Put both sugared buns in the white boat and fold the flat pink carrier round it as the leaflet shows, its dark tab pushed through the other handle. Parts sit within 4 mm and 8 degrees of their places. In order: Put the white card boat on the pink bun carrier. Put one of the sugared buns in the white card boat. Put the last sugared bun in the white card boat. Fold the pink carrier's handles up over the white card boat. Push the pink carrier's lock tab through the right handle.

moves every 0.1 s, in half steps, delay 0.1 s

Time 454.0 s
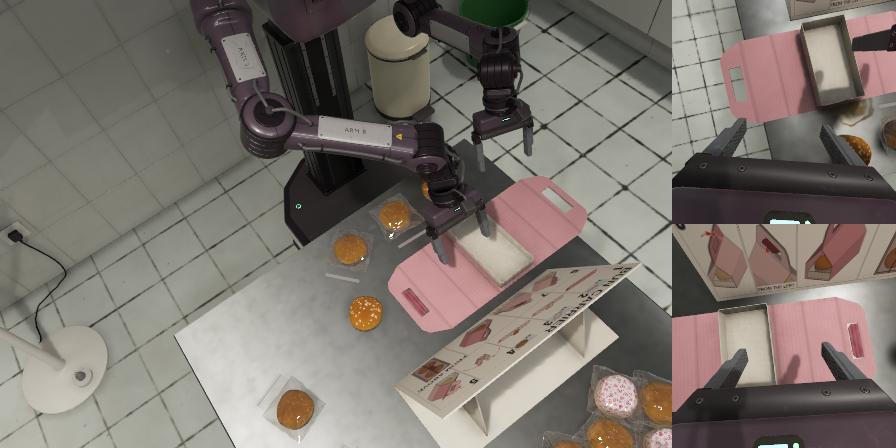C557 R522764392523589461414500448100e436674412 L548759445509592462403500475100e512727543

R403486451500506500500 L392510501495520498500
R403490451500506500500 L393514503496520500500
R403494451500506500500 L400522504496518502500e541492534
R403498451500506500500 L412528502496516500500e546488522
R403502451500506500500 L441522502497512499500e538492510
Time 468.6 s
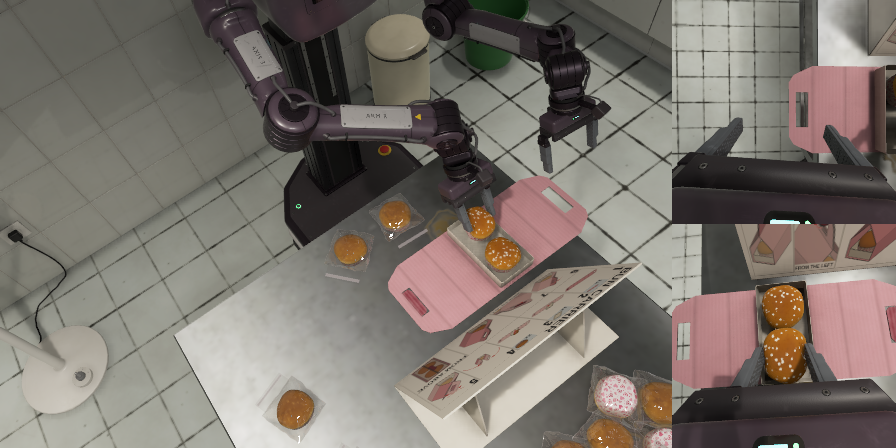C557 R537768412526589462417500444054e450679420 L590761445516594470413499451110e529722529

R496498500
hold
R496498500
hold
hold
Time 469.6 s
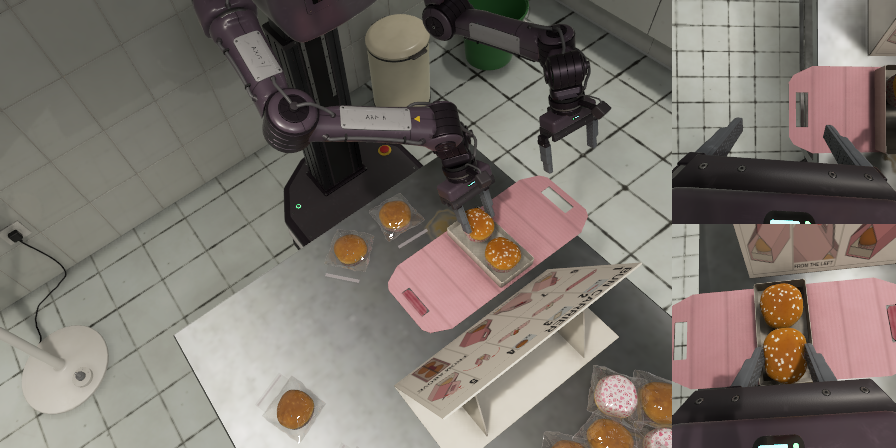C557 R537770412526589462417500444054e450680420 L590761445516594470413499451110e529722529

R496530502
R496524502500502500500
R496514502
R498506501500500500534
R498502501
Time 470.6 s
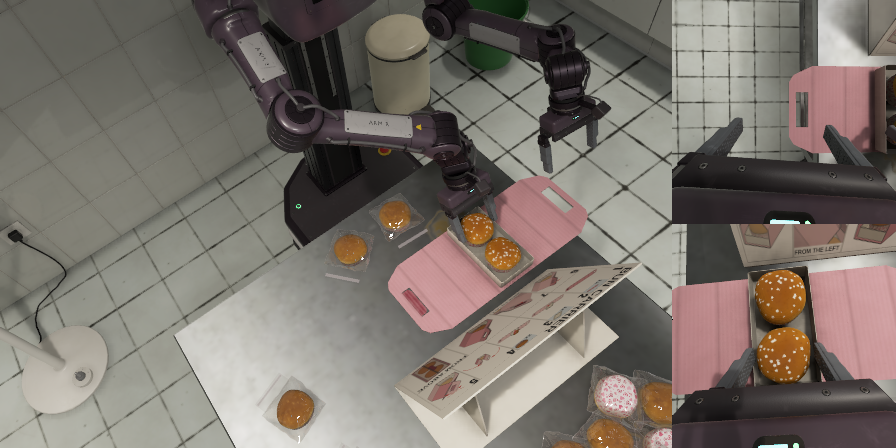C557 R537776412526589462417500444088e451682422 L590762445516594470413499451110e529722529

hold
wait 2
Le513494500
Le530490503
Le545488505
L498498501e550484507
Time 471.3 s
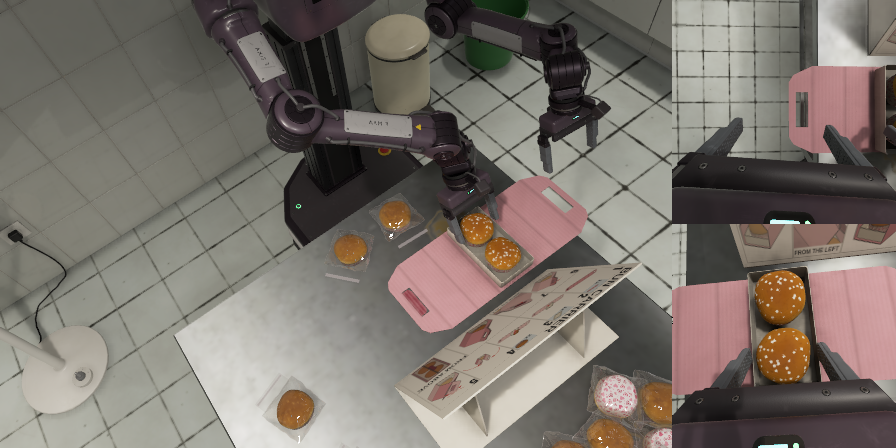C557 R537776412526589462417500444088e451682422 L590761445517594470413500451110e534721530

Le554480510
Le557476512
Le560472513
Le562468514
L498498501e562464514
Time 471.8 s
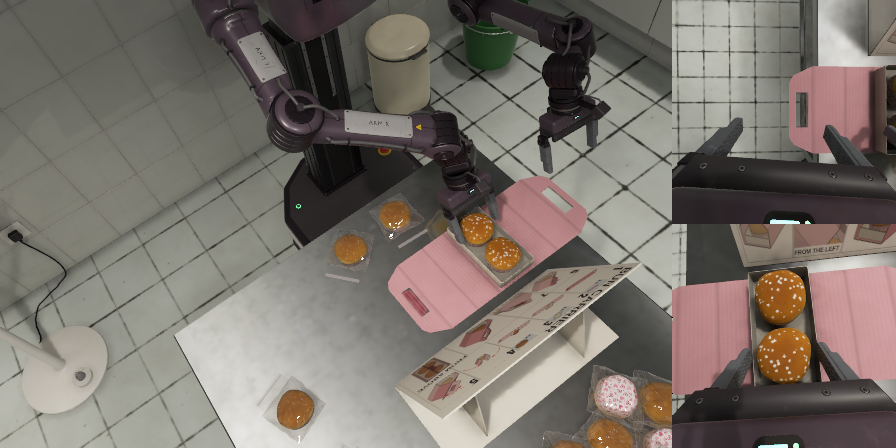C557 R537776412526589462417500444088e451682422 L590761444517594470413500451110e549715535

Le561460515
Le557456512
Le554452510
Le552450506
Le548450503
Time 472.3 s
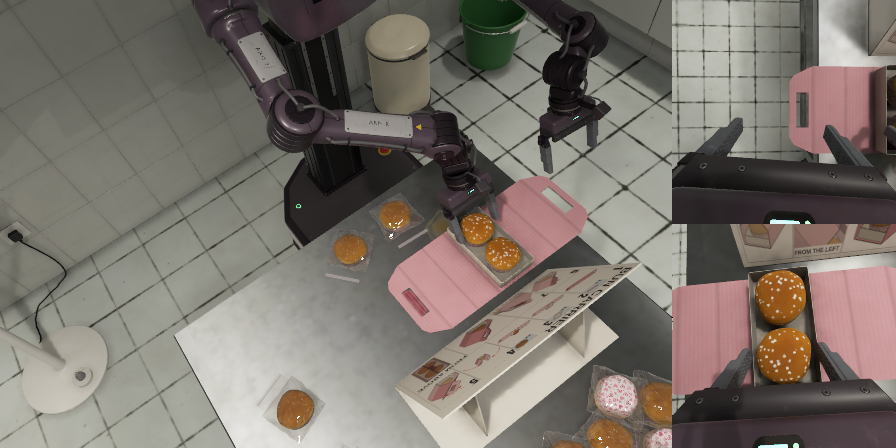C557 R537776412526589462417500444088e451682422 L590762444517594470413500451110e565703540

Le544448499
Le539448497
Le535448494
Le531448492
Le520464490
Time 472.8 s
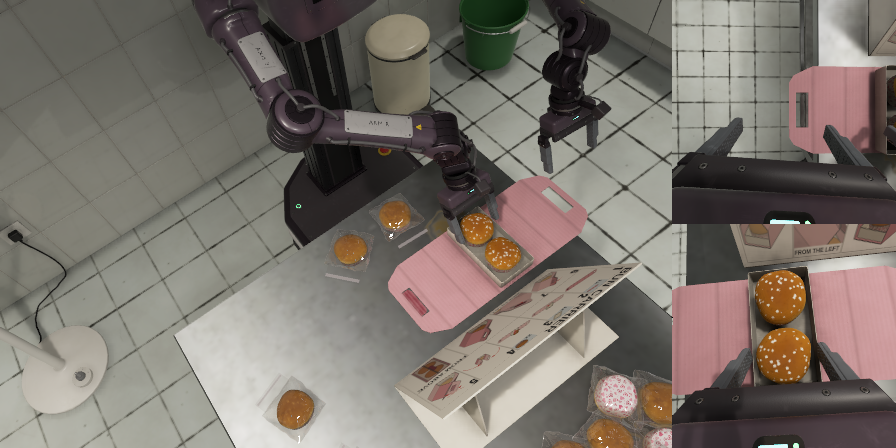C557 R537776412526589462417500444088e451682422 L590762444517594470413500451110e575688541

hold
hold
R496492502 L488500499502500504500
R496480500 L476508496507498510500
R494462496 L457524490513498518500
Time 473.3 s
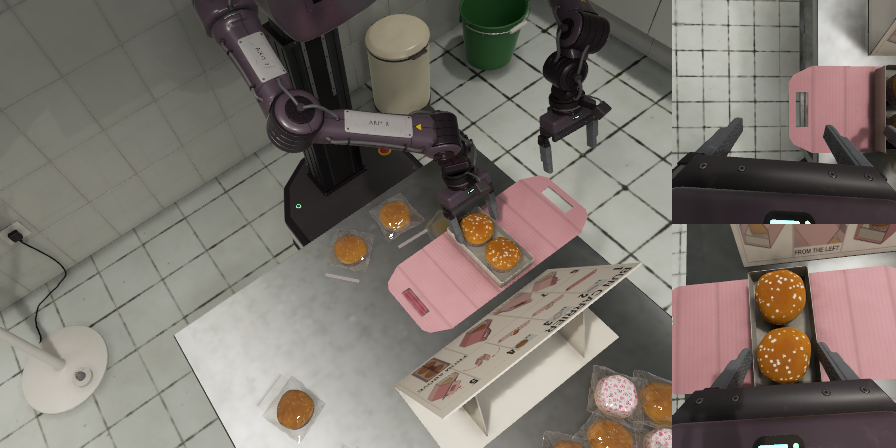C557 R537775412526589462417500444088e450682421 L589762444514595471413498451110e576687538

R489446490504500503522 L442540486517496527500
R473440475510500506500e482464476 L441556488520494533500
R452446461515500508500 L449564491521496530500
R436462446519500511500 L464558495516498523500
R427480435521500512500 L478546500509498514500
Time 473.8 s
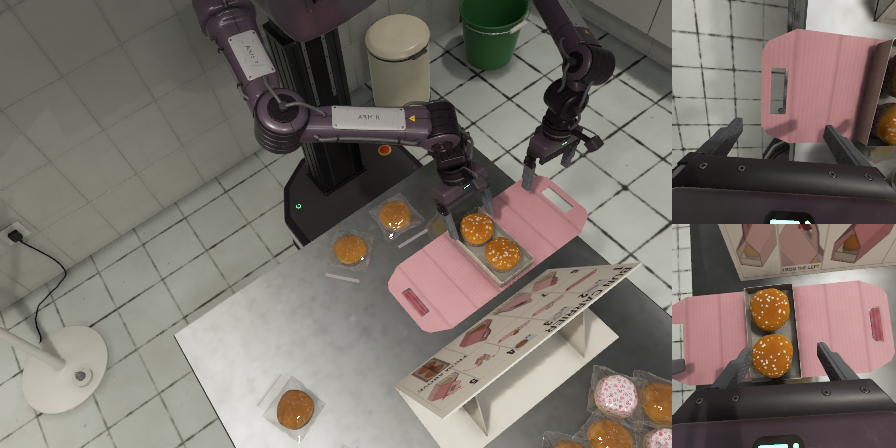C557 R529762405521593469417500444095e442674414 L576776441490599487417485446110e568691519

R421500434521500512500 L489534501504498505500
R424516434521500512500 L494526501
R428536437522500514500 L496516500500500500500
R432552442522500514500 L498508501
R443564454519500513500
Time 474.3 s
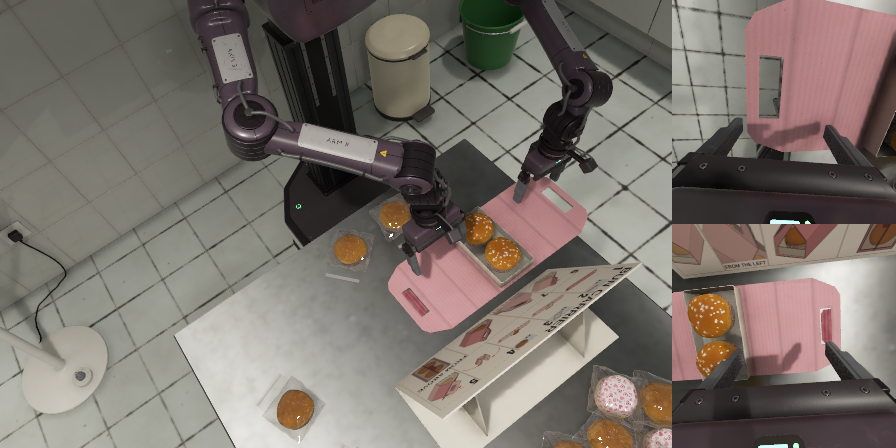C557 R509767387510599489417502444110e435673412 L574784440486598491418483445110e565693515

R454570464516500510500 L499500503
R470564479512500507500
R482552491506500504500 L497498504
R493534499501500502500
R496520502
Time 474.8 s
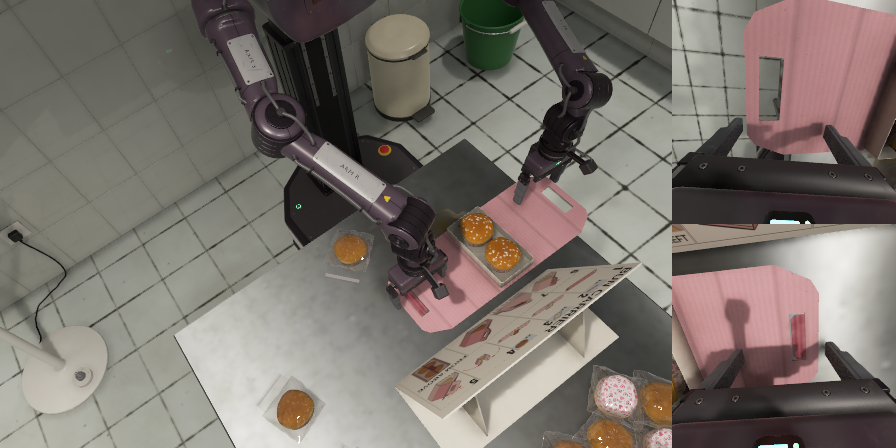C557 R501784380502600501417503444110e447680419 L574785440486598490418483445110e565693515

R500510504
R497506504
hold
hold
hold
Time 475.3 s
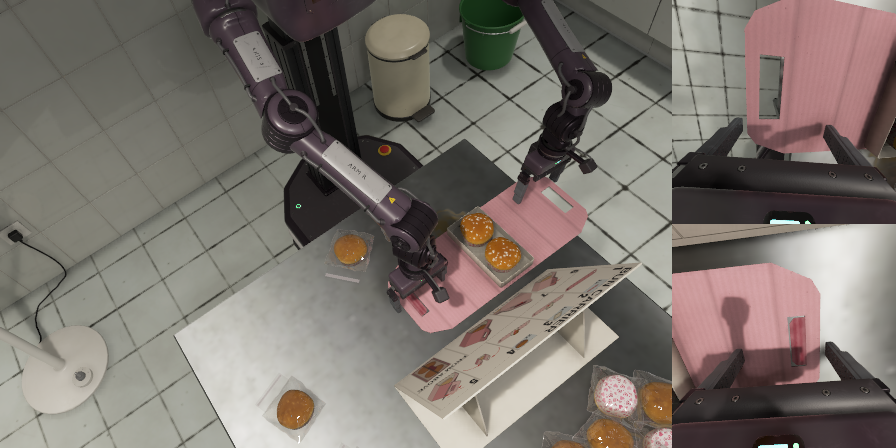C557 R501785379501600501417502444110e449680420 L574785441486598490418483445110e565693515

hold
L497496499
hold
L496498500
hold
hold
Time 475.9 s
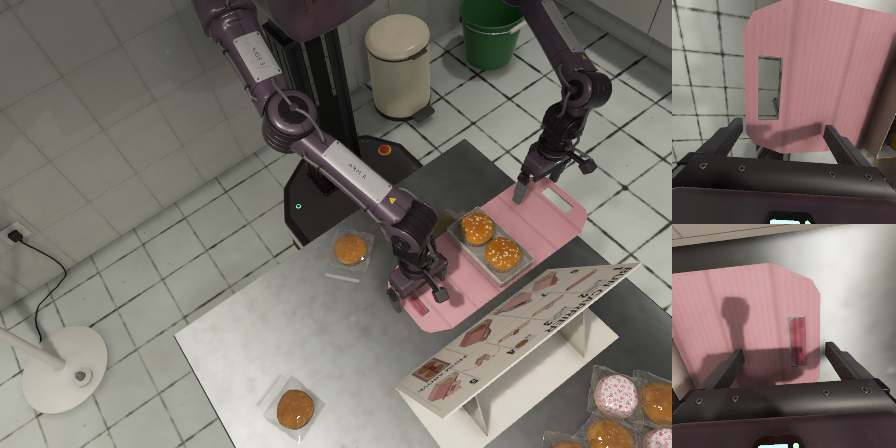C557 R501785379501600501417502444110e449680420 L573784440486598490418483445110e565693515

R502502508 L494498496
R505500511 L488498494
R508500512 L489498496
L490498498
R504500509
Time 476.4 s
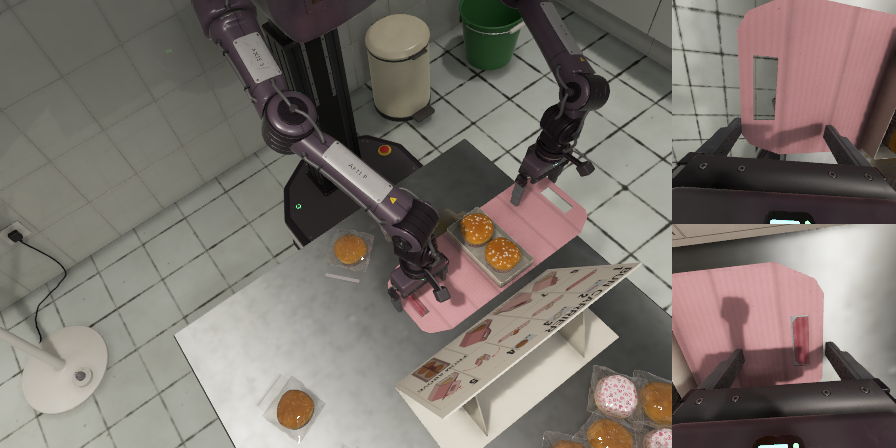C557 R502785380501600501417502444110e449680420 L572785439486599491418483445110e565693514

R502498508 L496496500
R502494508 L496494500
R502490508501498497500 L496490500
R501486511501492497500 L496486500
R497486512501484497500 L496486500
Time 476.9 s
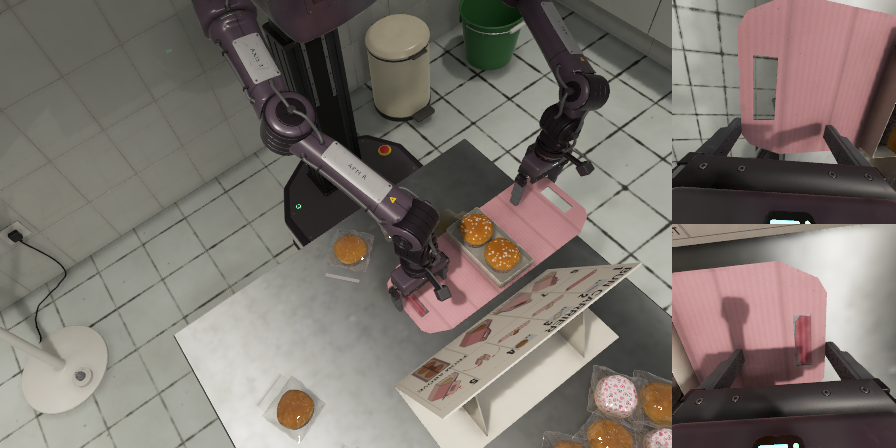C557 R502784380502600501418502442110e447680419 L572783439486599491418483445110e565693515

R495488513499482498500 L496486500
R495490513496482495500 L496488500
R496492511488488488500 L496490500495500504500
R499494507482496480500 L496490500495500507500
R503496505477500476500 L496488500494500510500
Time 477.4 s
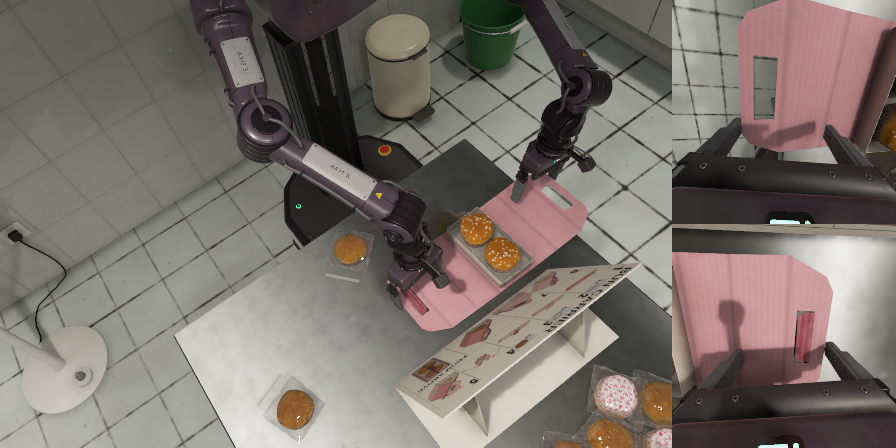C557 R501782382509599492426502433110e433678413 L572781439484598489419481445110e566692516

R504494505477504476500 L496486500491500513500
R509488500490516478500 L496486500489500514500
R513484496506528480500 L498486501490500516500
R513480494518526473500 L498486501488500517500
R506476495525518470500 L498484501485500520500
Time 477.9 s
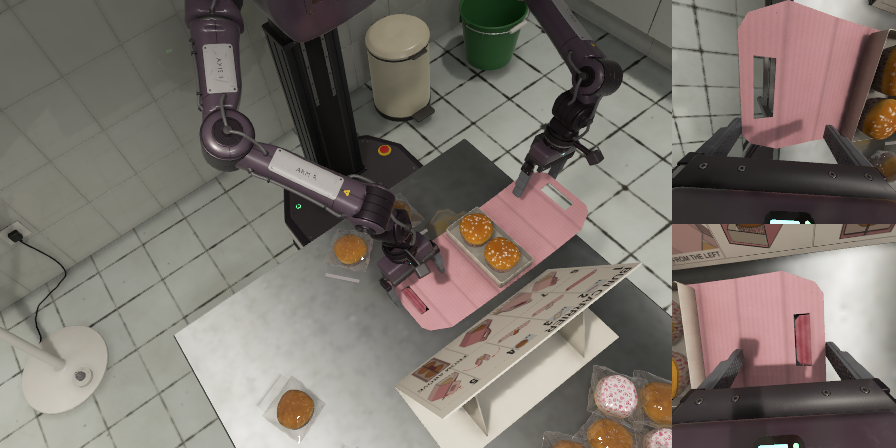C557 R502780380527595485417515446110e419680412 L572778439471594481423466447110e568692520

R499474498529506468500 L498482501484500521500
R498474501532498469500 L499480503484500521500
R496476502534496473500 L499480503482500522500
R496476500534494473500 L502482504482498522500
R493476499531490472500 L503482507480496523500e506494504
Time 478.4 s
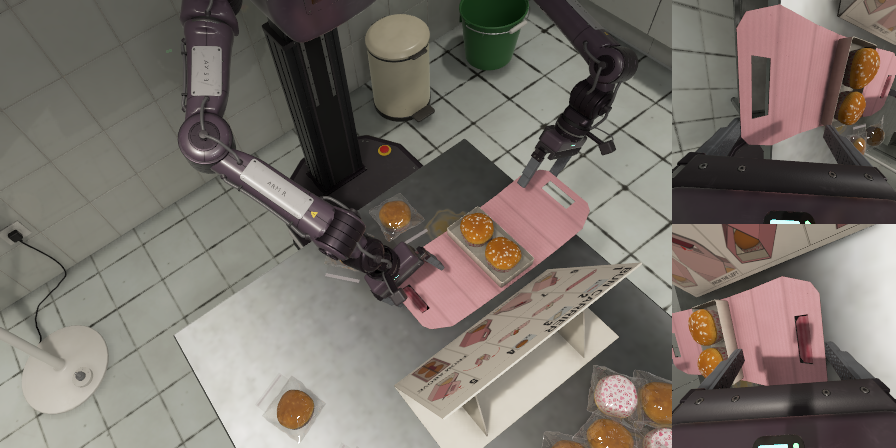C557 R502773379552584513427552457110e412680413 L573773440453582466432442454110e569692523

R488478499530488470500 L506480508477496522500e507494510
R487478502525488470500 L506480508477494522500e505496506
R489480501522488472500 L506482508479494521500e502494499
R494486501512492483500 L503488505486496513500e499494494
R498492501504498494500 Le498496492
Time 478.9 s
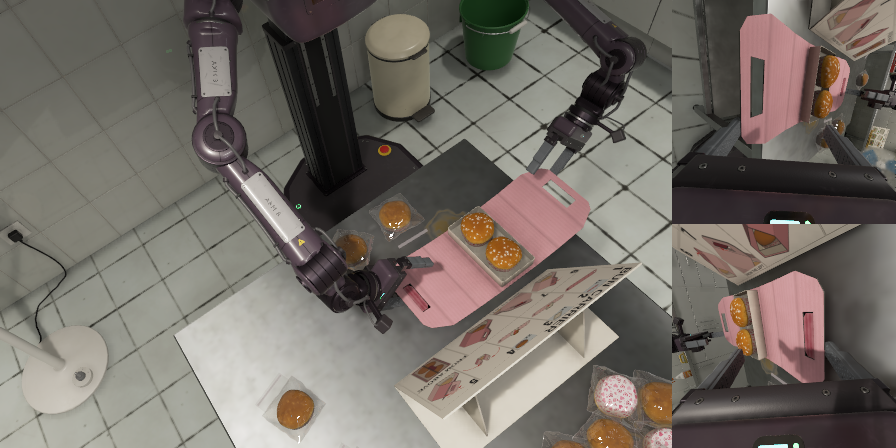C557 R500769378568565535446576464110e419682413 L575769441442564450447424464110e571691526

L497496504
L497496504
hold
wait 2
R498498505 L495498503
R499498507 L494498505
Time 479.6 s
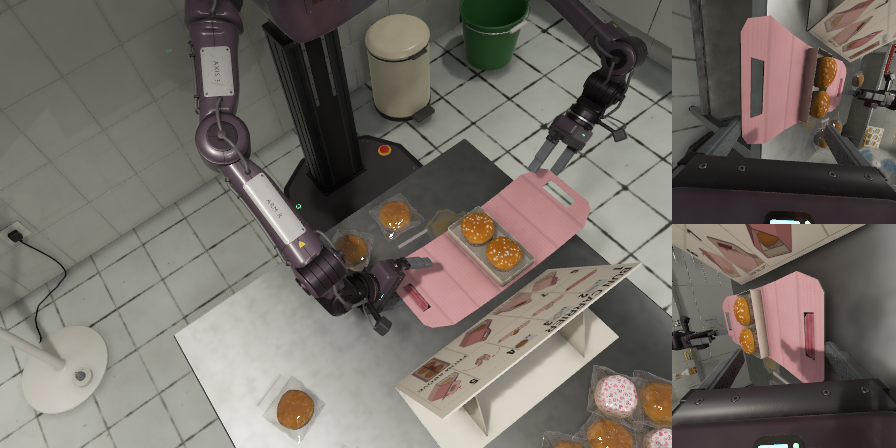C557 R500769378568564536447577464110e419682413 L575769441442564450447423464110e571691526

L494498505
hold
hold
hold
R500492504 L496492502498500501500
R500486504501500497500 L496486502
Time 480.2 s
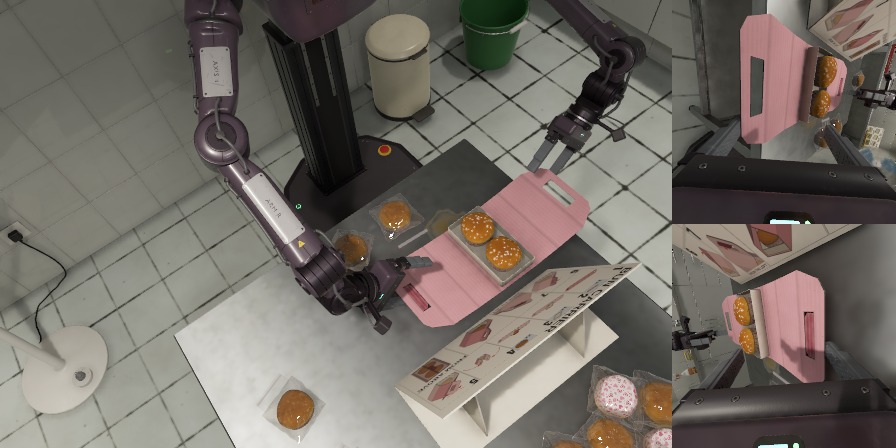C557 R500769379568564536447576464110e418682413 L574769441442564450447423464110e571692527

R501476506503498496500 L494474501497502504500e505486493
R502468508505498497500 L491464500499504507500e509476491
R506456508505496497500 L488452497499504507500e513476500
R510448511505496497500 L484446494e516480510
R517442516504496498500 L478442491502504504500e512476506
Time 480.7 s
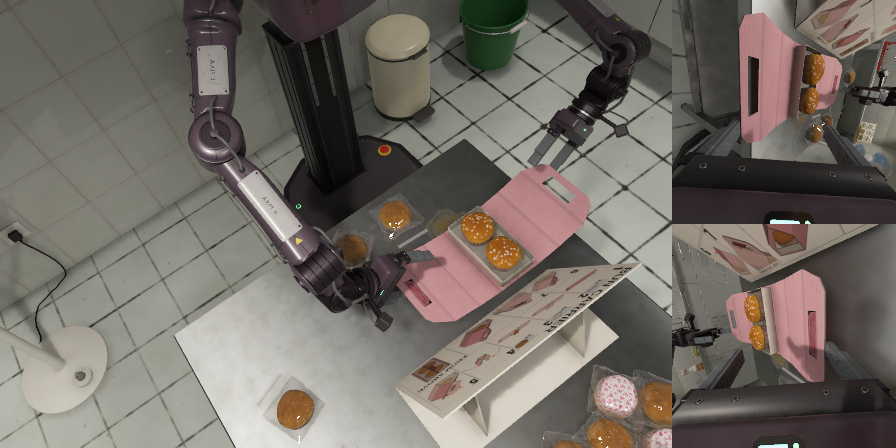C557 R501760380569561539449579466110e416678411 L573760440438561451450421466110e575687531

R521442521 L474442488
R524444522503496501500 L471442485501502502500e510484502
R529446524504496500487 L468446484501502502500e509482500
R530454525504496498500 L466450481500502500500
R530460525505498496468 L460454477499500498500
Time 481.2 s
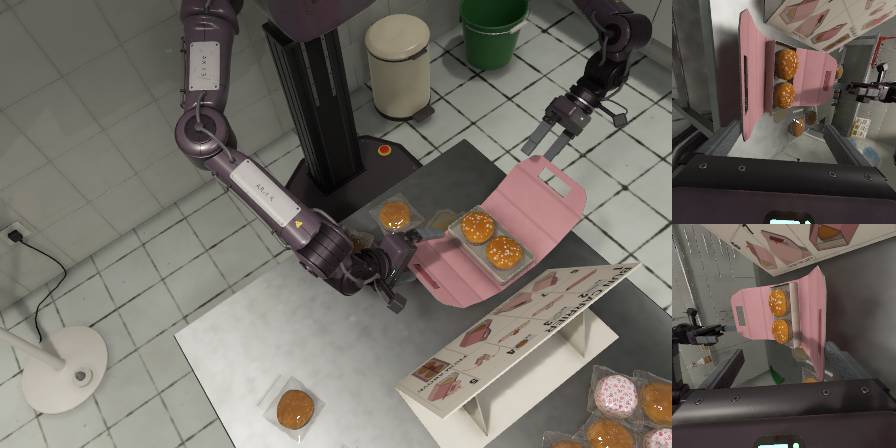C557 R508746385567560543450580466110e414674410 L566745436436561453450420466110e577683533

R530466525507498492500 L455458475500498496500
R530476525509498491465 L454462473499494494493
R533482526509500487500 L453468472498492492500
R533486526510500484475 L450476471497490488484
R536490529512500483500 L447482468497488484500
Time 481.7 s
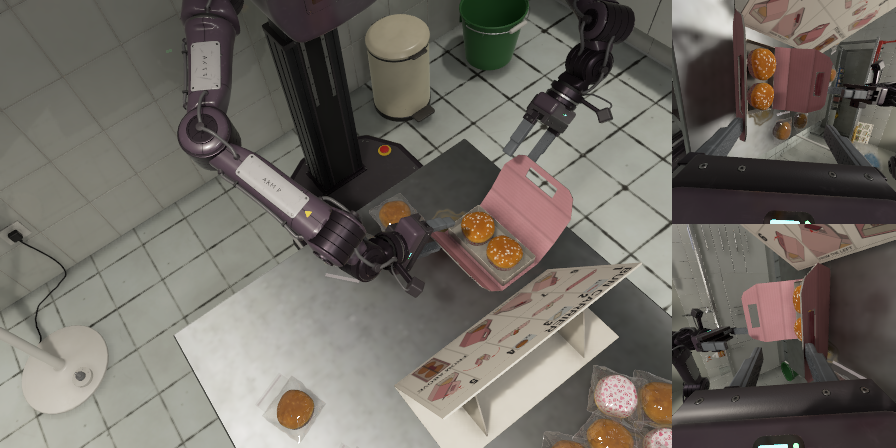C557 R517739391572551548458586472049e416676411 L554736428442564450447423464106e577684536

R539494530511500481489 L449490467496486482491
R539498530511500481500 L449498469496484478500
R538498528510500484500 L450502471498484472497
R535498527509500487500 L454506473500486467500
R531500523509500487500 L460512477502486463500
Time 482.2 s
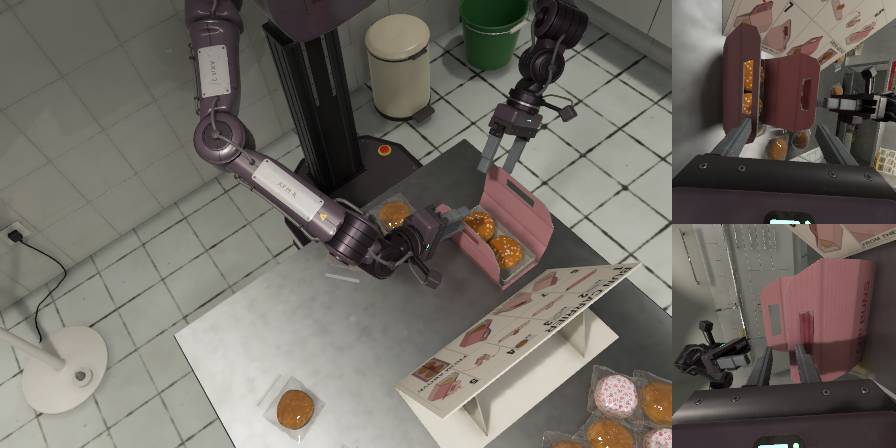C557 R528738399578534553472594481031e422683414 L541734419465573442437436457087e575688532

R523502520508500489500 L468514480509490463500
R519498515505502491500 L474516484512492461500
R512500512504502494500 L481518489517496461500
R510500511504500494500 L484520494519498462497
R506500508 L489522496520498464500
